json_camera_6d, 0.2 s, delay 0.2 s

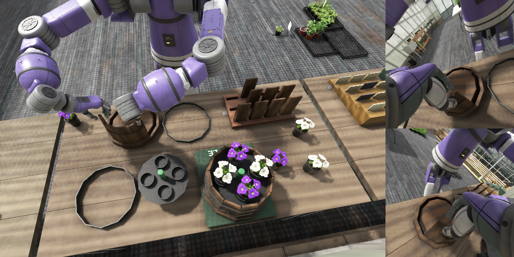R -388 -58 814, 3 52 86, 78 -55 31, 25, tips 15 27 125, 21 67 126, 4 67 125, -13 67 122. L -230 -38 797, 3 54 84, 54 70 -47, 25, tips 14 -26 125, 20 -66 125, 4 -66 125, -12 -66 122. Base. Camera 838, -3 -51 -86
{"right": {"position": [-0.388, -0.058, 0.814], "rotation": [-0.629, -0.656, 0.416, 0.777, -0.550, 0.307], "gripper": 0.025, "thumb": [0.015, 0.027, 0.125], "index": [0.021, 0.067, 0.126], "middle": [0.004, 0.067, 0.125], "ring": [-0.013, 0.067, 0.122]}, "left": {"position": [-0.230, -0.038, 0.797], "rotation": [0.839, -0.470, 0.273, 0.543, 0.699, -0.465], "gripper": 0.025, "thumb": [0.014, -0.026, 0.125], "index": [0.020, -0.066, 0.125], "middle": [0.004, -0.066, 0.125], "ring": [-0.012, -0.066, 0.122]}, "base": [0.000, 0.000, 0.000]}

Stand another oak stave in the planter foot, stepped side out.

{"right": {"position": [-0.348, -0.070, 0.788], "rotation": [-0.398, -0.781, 0.482, 0.917, -0.356, 0.180], "gripper": 0.026, "thumb": [0.015, 0.026, 0.125], "index": [0.021, 0.067, 0.126], "middle": [0.004, 0.068, 0.125], "ring": [-0.013, 0.068, 0.122]}, "left": {"position": [-0.193, -0.045, 0.767], "rotation": [0.662, -0.645, 0.382, 0.749, 0.548, -0.373], "gripper": 0.026, "thumb": [0.014, -0.025, 0.125], "index": [0.021, -0.067, 0.125], "middle": [0.004, -0.067, 0.126], "ring": [-0.012, -0.068, 0.122]}, "base": [0.000, 0.000, 0.000]}
